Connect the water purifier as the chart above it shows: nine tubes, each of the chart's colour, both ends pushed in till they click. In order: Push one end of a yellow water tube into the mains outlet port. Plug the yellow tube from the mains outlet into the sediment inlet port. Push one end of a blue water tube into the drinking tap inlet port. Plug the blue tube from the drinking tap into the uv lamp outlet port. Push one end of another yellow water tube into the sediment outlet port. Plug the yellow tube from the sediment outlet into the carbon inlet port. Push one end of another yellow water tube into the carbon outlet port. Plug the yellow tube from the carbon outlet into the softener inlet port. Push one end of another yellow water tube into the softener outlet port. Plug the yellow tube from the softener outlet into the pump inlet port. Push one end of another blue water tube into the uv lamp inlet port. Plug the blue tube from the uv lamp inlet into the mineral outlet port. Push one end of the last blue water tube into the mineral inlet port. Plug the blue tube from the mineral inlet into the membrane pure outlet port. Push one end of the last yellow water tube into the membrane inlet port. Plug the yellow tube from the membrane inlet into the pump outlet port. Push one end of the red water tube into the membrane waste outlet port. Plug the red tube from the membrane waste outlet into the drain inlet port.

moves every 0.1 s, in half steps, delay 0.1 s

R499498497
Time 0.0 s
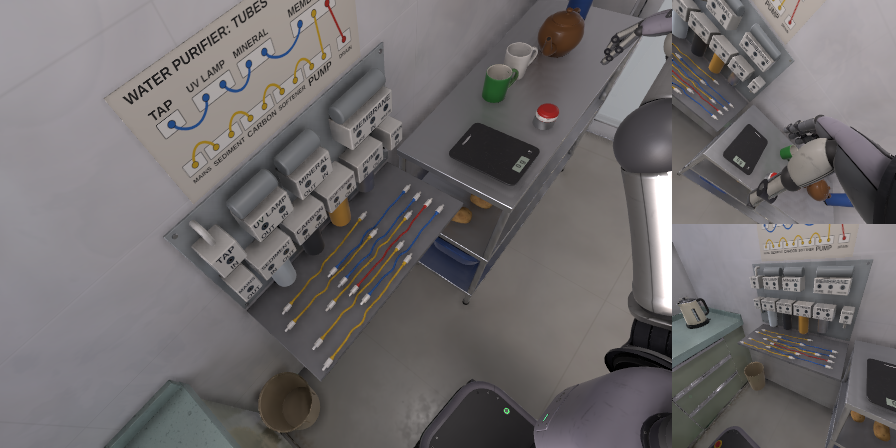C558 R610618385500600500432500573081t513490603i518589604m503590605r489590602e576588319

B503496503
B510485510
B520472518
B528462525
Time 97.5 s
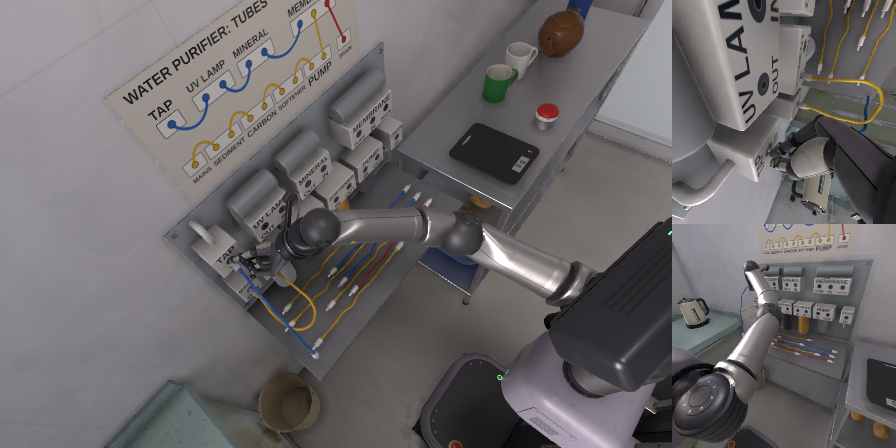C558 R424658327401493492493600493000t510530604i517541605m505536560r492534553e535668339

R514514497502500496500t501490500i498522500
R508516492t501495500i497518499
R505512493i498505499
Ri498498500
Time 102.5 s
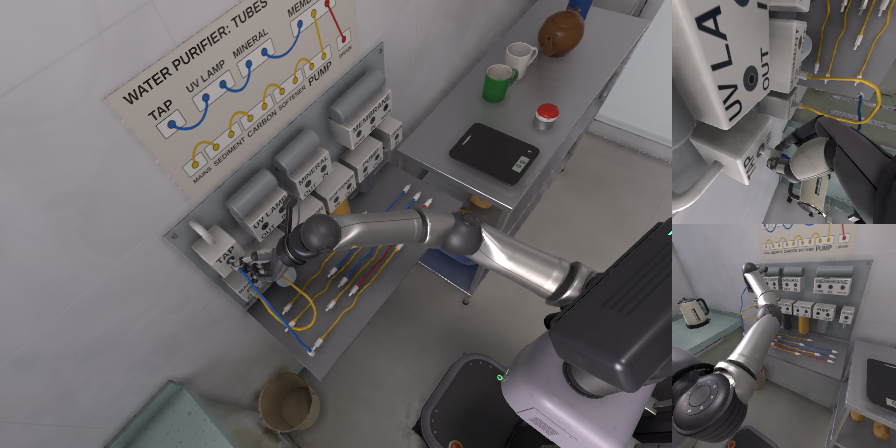C558 R424660324401494490495600493002t513530604i514551605m505538552r491535547e535669338

R492492508t504527487i505471485
R488490512t505532482i506466480
R484492517i506464478
R483492519
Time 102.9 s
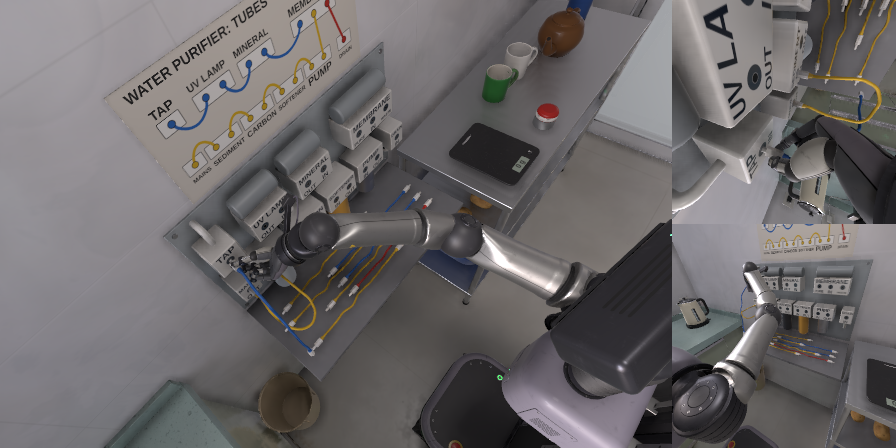C558 R423659325401494490495600493000t512532603i513552606m505538553r491536547e534668337

R480492522t506529483i508465479m500500499
R480494522t507528484
R480494522t506528484i508463479
hold
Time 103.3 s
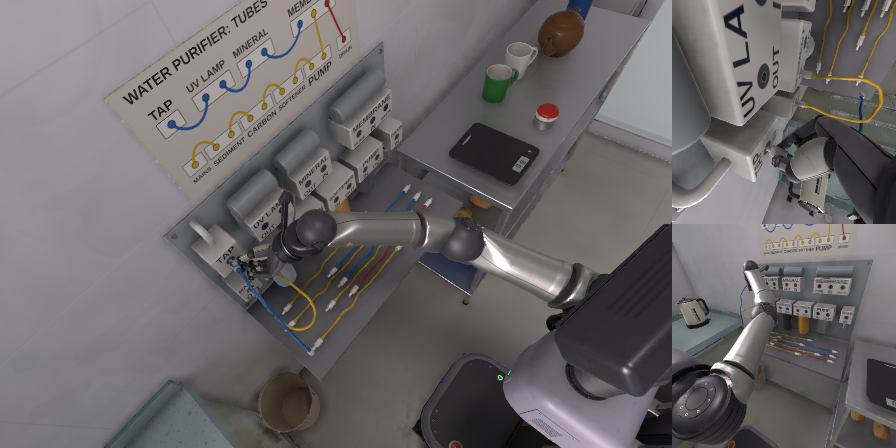C558 R422658325401495489495600493000t509536602i512555606m506538552r491536547e533667334

R484496517
R492500510
R501504503
R504506500
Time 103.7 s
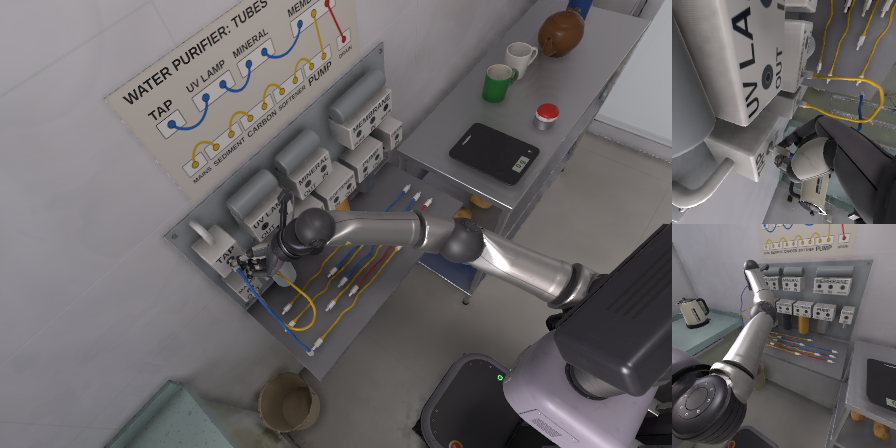C558 R422658326401494490495600493000t508537601i512556606m506538552r491536547e533667335

R504504500
R503504499
hold
hold
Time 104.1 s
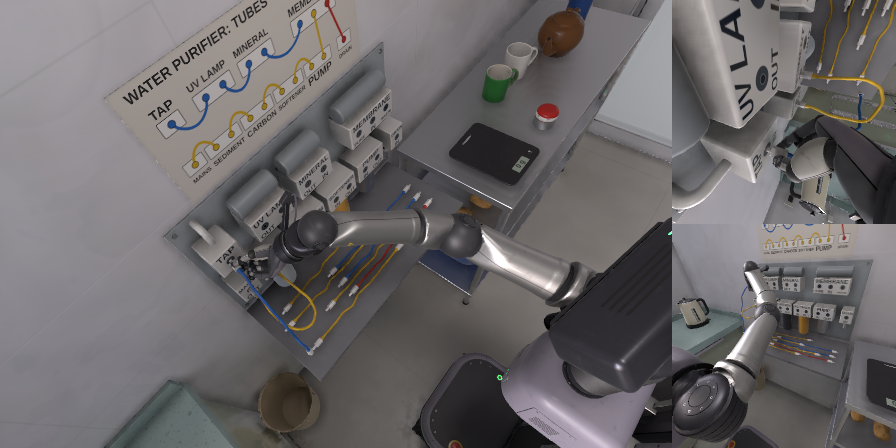C558 R423659325401494490494600493000t509536602i513555606m506538552r491536547e534668337

hold
hold
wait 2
R500498500t505519491i505474489
R501498498t501505499i501493499
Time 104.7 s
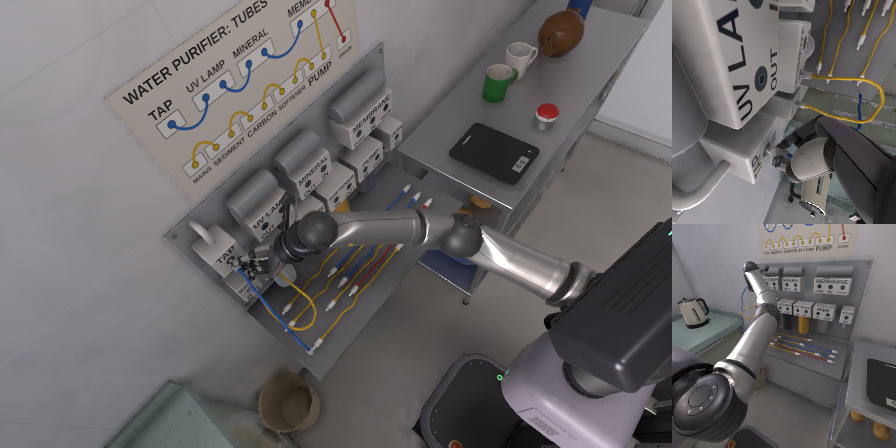C558 R423659325401494490494600493000t509535602i513554606m506538552r491536547e534668337

Rt500499500i500501500
R499500497t501498500i500502500
R499502497t501497499i500503499
Rt501494500i500504499m500500501r500500501
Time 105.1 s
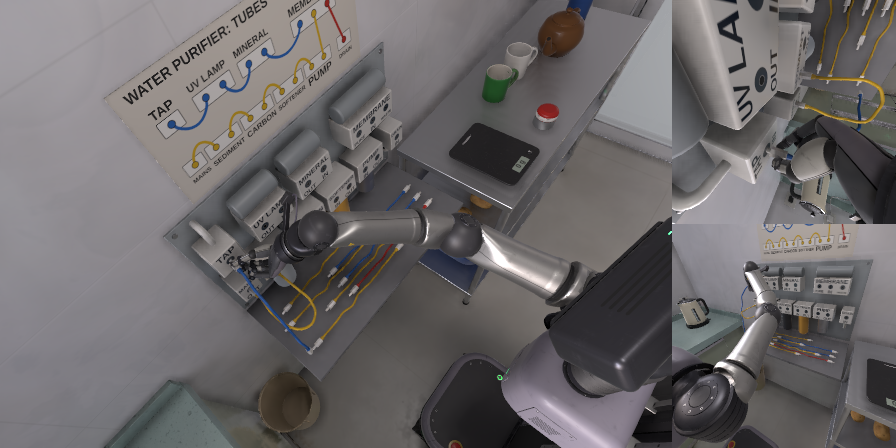C558 R423659326401494491494600493003t508532602i512557606m506538552r491536547e534668337

R504502495498500495500t503490501m500499505r500499504
R508502492491500490500t504490502i500500499m500498506r500499504
R509500489488500486500t503494502i500498500m500499506r500499504
R509498489486500486500m500500505r500499504
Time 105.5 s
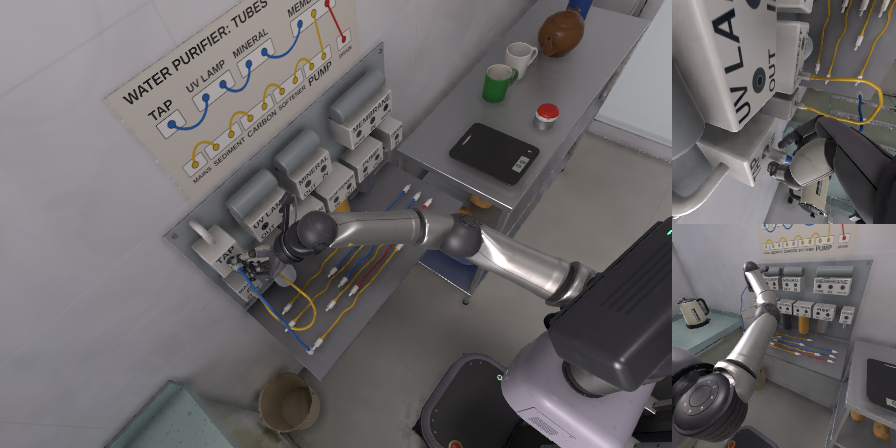C558 R423660325400497491497600491013t511522603i512559605m506536557r492535551e534667336

Rm500500502r500499504
R504498495494500493500m500500502r500499503
Rm500500502
hold
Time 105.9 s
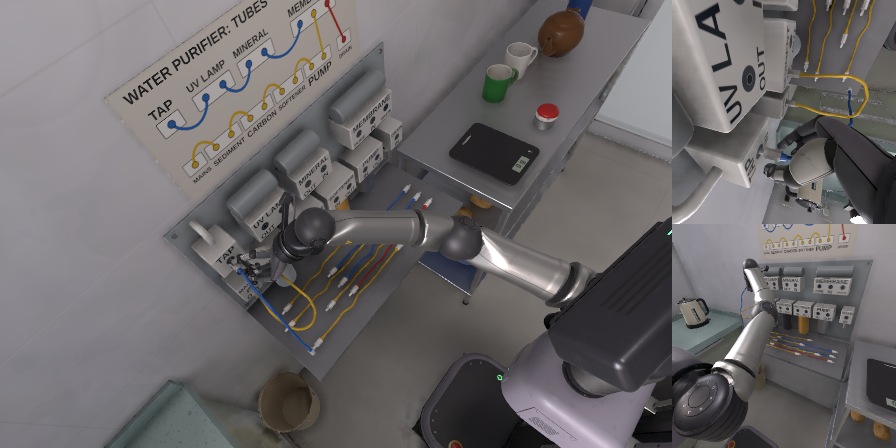C558 R424660324400502491503599486013t512521604i512558606m506536561r492534555e533666334

hold
R502498496
hold
hold
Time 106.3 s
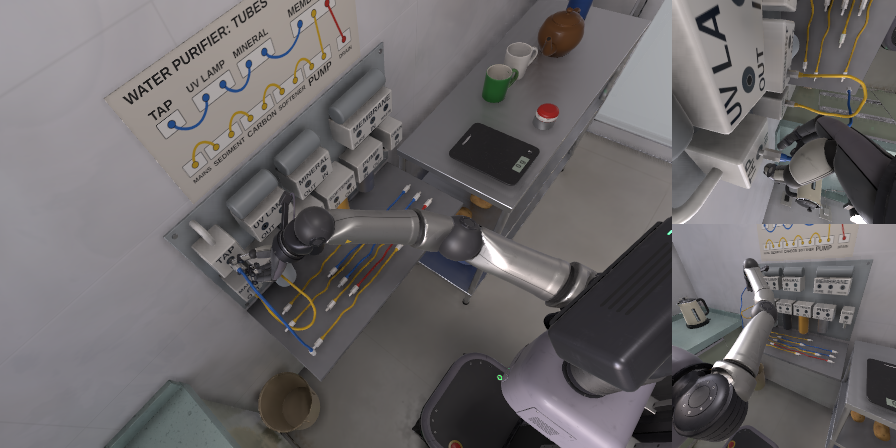C558 R424660324400502491504599485013t512521604i512558606m506536562r492534555e533666334

hold
hold
hold
hold
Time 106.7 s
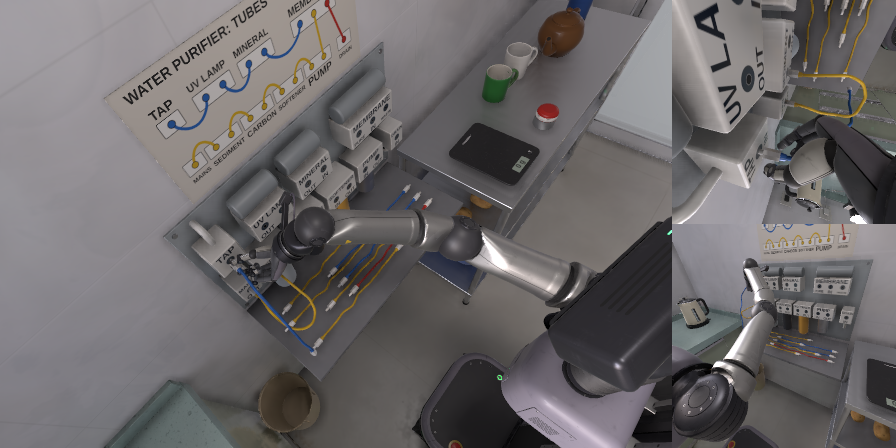C558 R424660324400502491504599485013t512521604i512558606m506536562r492534555e533666334

hold
hold
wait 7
Rt500504500i500495500
Rt501505500i501494500
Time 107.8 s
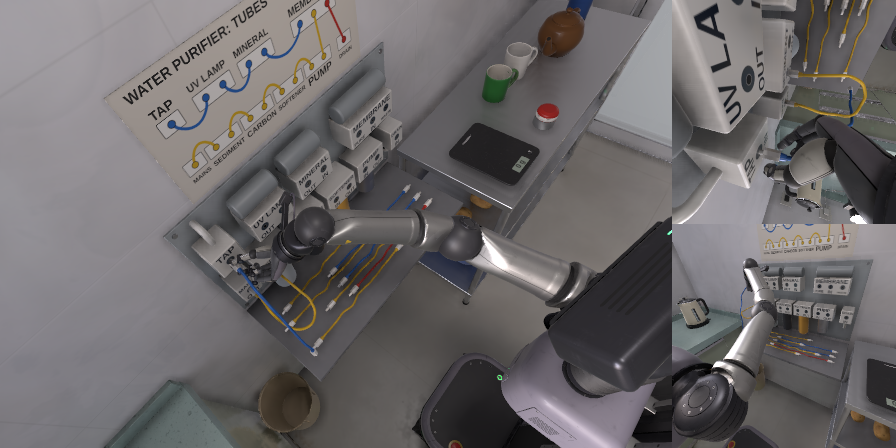C558 R424660324400502491504599485012t512522604i512557606m506536562r492534555e533666334

Ri501494500
Rt500504500i500494500
Rt500504500i500495500
Rt500504500i500499499
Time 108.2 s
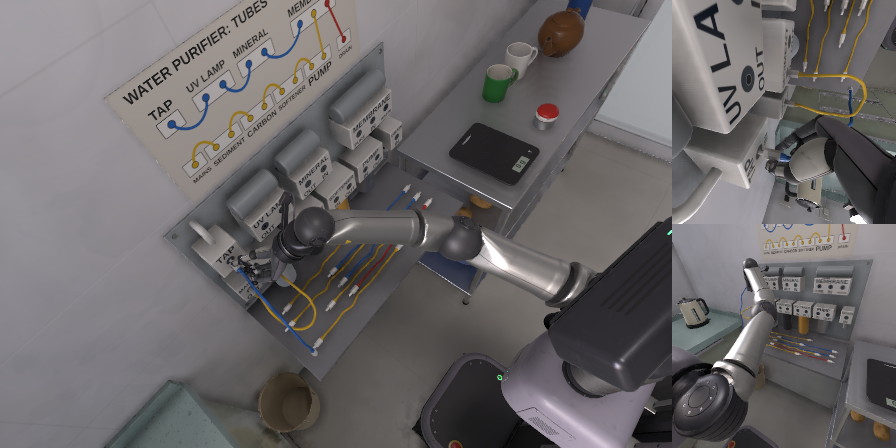C558 R424660324400502491504599485005t513527605i513552606m506536562r492534555e533666334

Rt500501500i501495499
Rt501506498i502490497m500500499
Rt501511496i502485495m500500497r500500497
Rt502514495i503483494
Rm500500497
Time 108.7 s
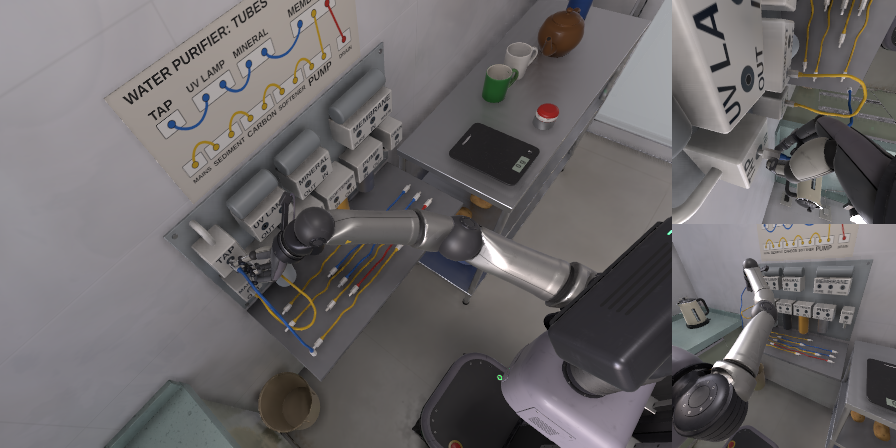C558 R424660324400502491504599485003t513528604i513550606m506536560r492534554e533666334

Rm500500497r500500498
Rr500500498
Rm500500497r500500498
hold
Ri501483494m500500497r500500498
hold
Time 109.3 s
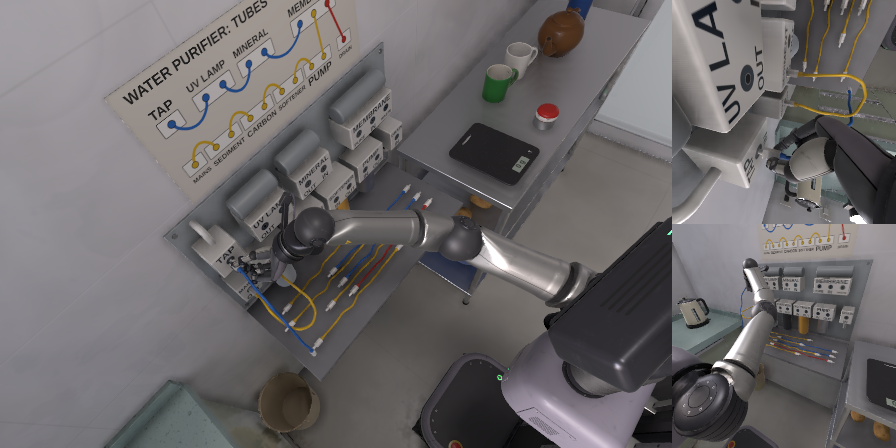C558 R424660324400502491504599485002t513529604i515550606m506536556r492534550e533666334

R500498500t502522491i503475488m500501498r500501498
R499496502t504532483i507466479
R496496505t504533482i507465478r500501499
R494494508t505533482r500501499
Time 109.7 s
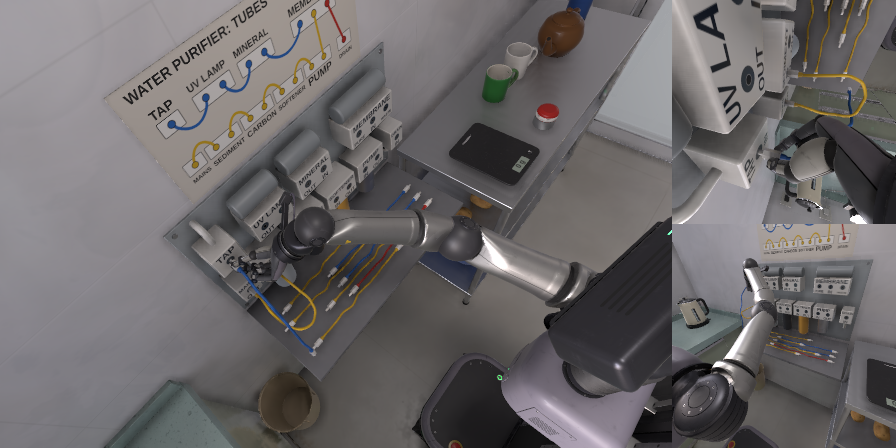C558 R424660324400502491504599485002t512529604i513549606m506537553r492535548e533666334

R491494511
R488494514r500501499
R487496516
hold
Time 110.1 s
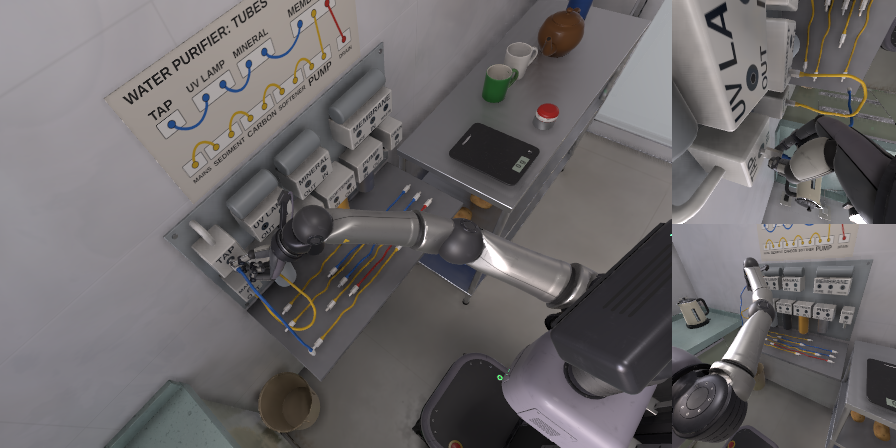C558 R423659324401503490504599485000t511531603i513551606m506537553r492536547e532665331

Rt506530484i508463477
hold
hold
R495500513
R498500516t508528485
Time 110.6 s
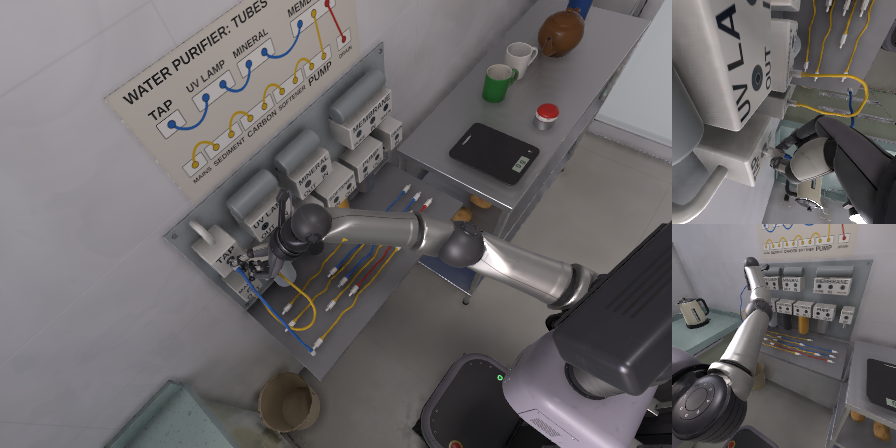C558 R423659325401503490504599485000t510532603i513552606m506537553r492536547e532664331

R497500518
R494500519
R492500520t507530483
R492500520
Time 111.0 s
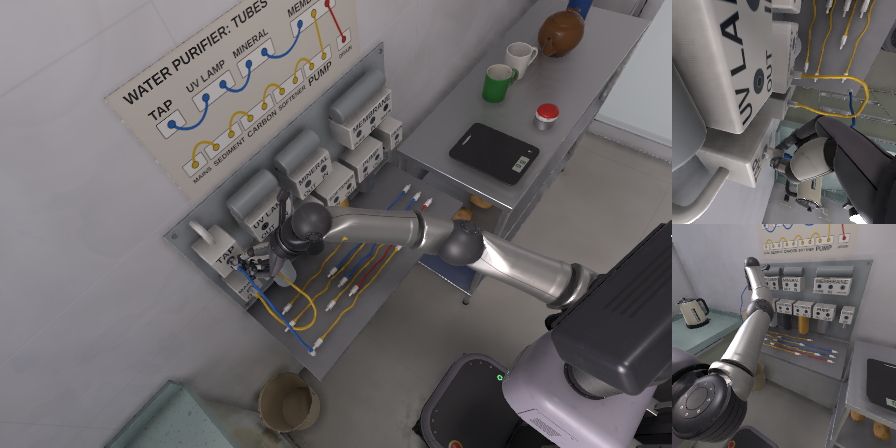C558 R423659326401503490504599485000t510532603i513552606m506537553r492536547e532664331

R492500520
hold
hold
hold
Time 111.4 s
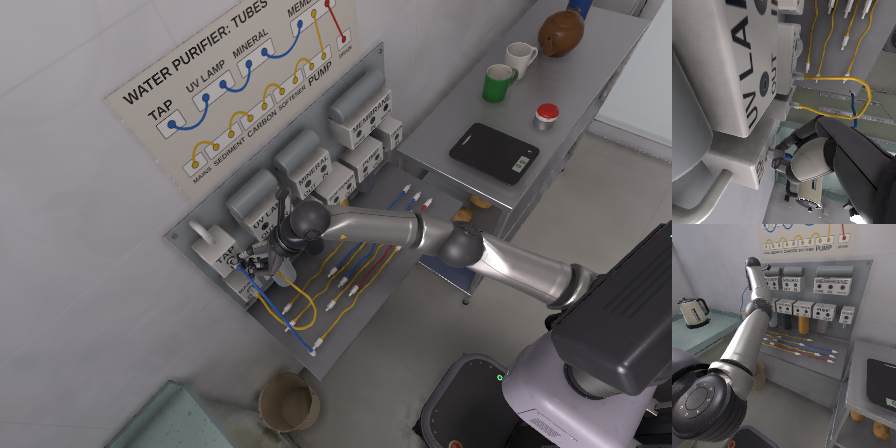C558 R422659327401503490504599485000t508533602i513552606m506537553r492536547e532664330

hold
R494498515
R492498514
R490498513
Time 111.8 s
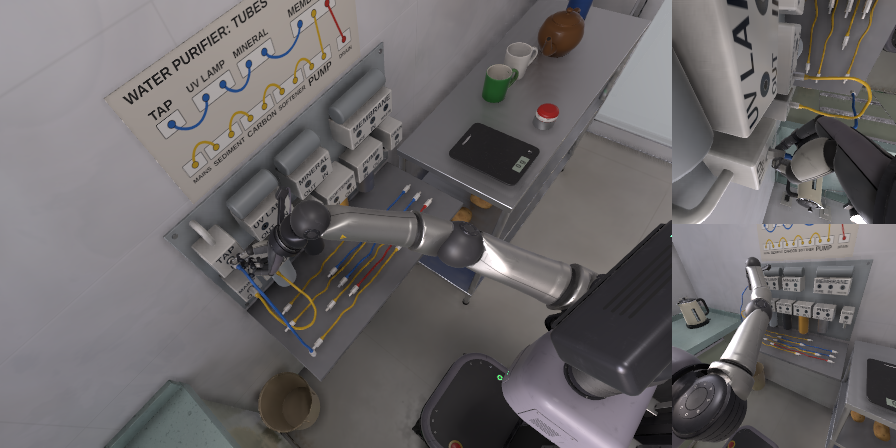C558 R422659327401503490504599485000t508533602i513552606m506537553r492536547e532664330

hold
R495498507
R501500498
R504502495
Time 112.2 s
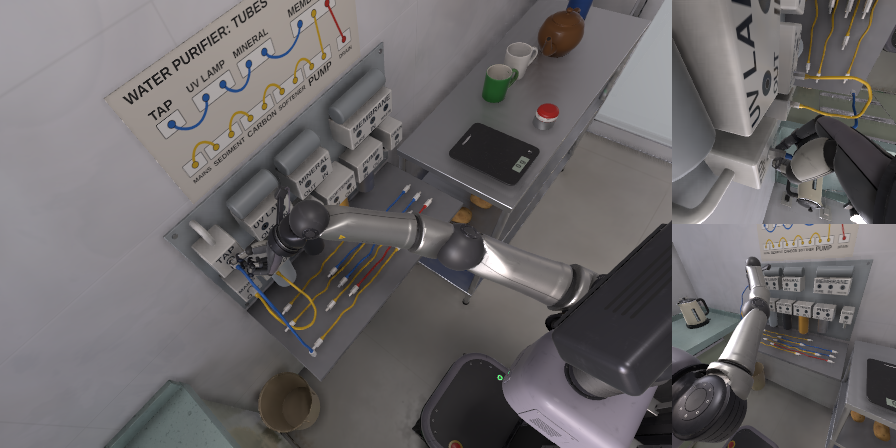C558 R422659327401503490504599485000t508533602i513552606m506537553r492536547e532664329

R505502493
hold
R502500494
hold
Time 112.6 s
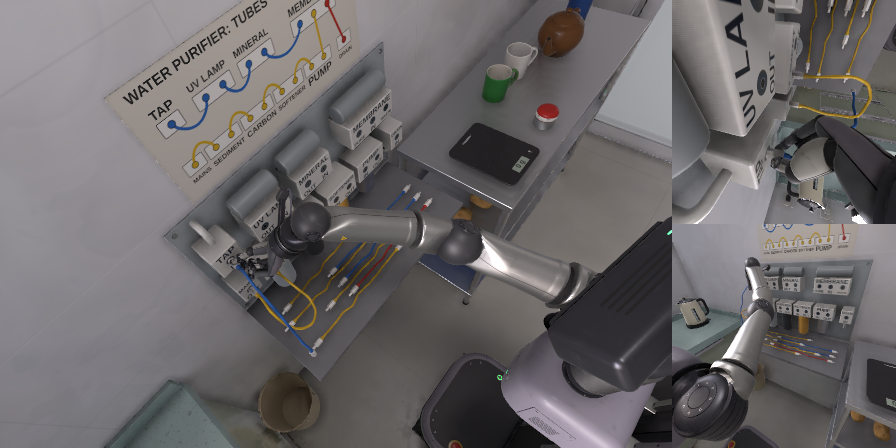C558 R423659326400502491504599485000t509532603i513551606m506537553r492536547e532665332

hold
R501498498t507527486i507465480r500500501
Rt505513495i503480491m500500503r500499504
Rt503495501i500500498m500498505r500498506
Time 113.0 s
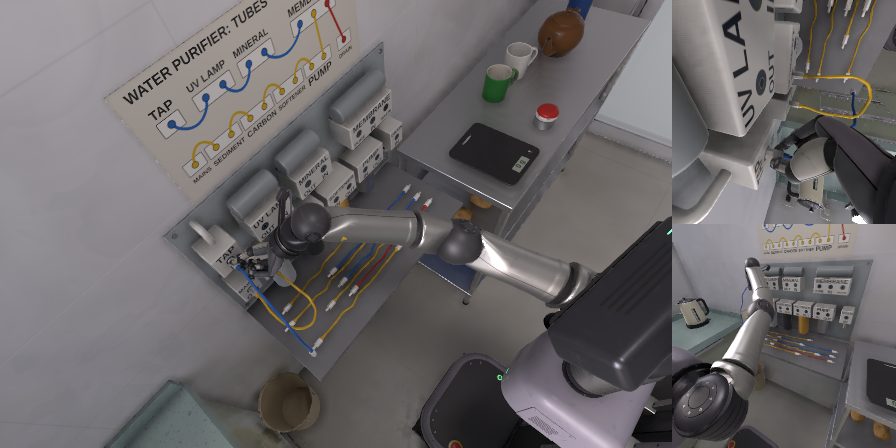C558 R423659326400502491504599485000t510531603i514551606m506537554r492536548e532665331

R507496499t503488501i499508499m500500505r500499505
R533496505t502487501i498509499m500500505r500499506
R568498509i498508500m499500505
R603502508498500499500t500497500i499503500
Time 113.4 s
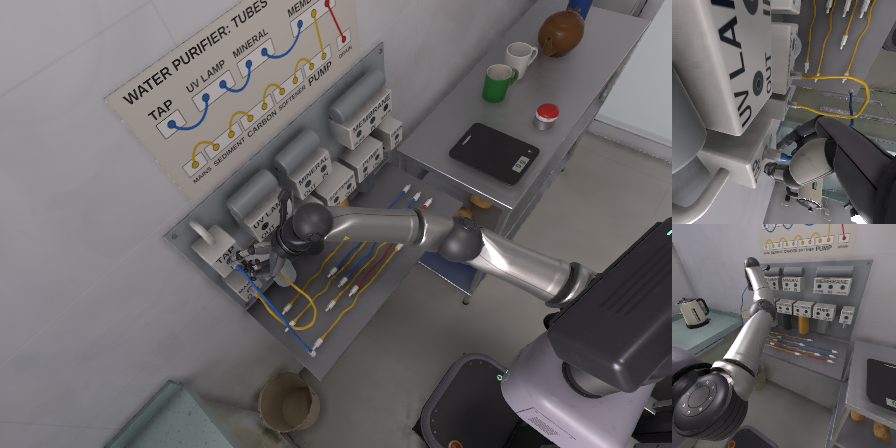C558 R426659326400502491503599485016t512519604i513560605m505537561r492534555e535666337

R624510500493502497500m500500502e577544612
R631524481483508493500t500501500i500499500e576546597
R627536466476514490500e568546576
R607548456467518486500i500499500
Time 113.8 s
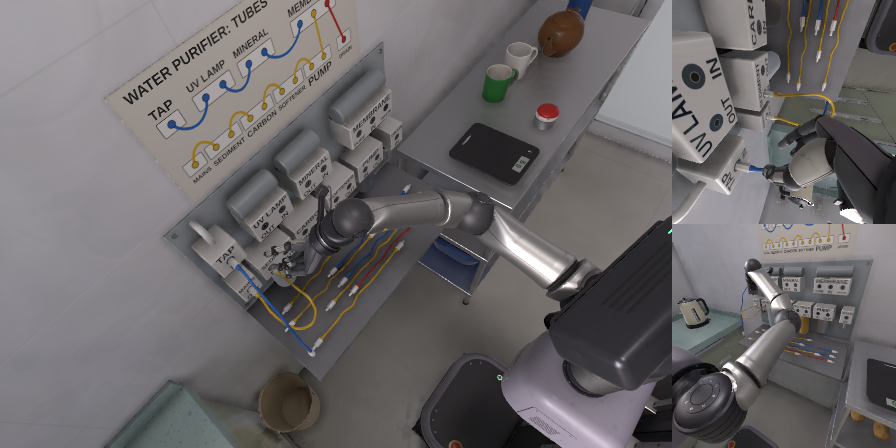C558 R446662325400504494505598478017t513519604i513560605m505536562r492534556e547673354

R588556450463522485500
R571560449459522483500
R563562448458524482500
R561562447458524482500
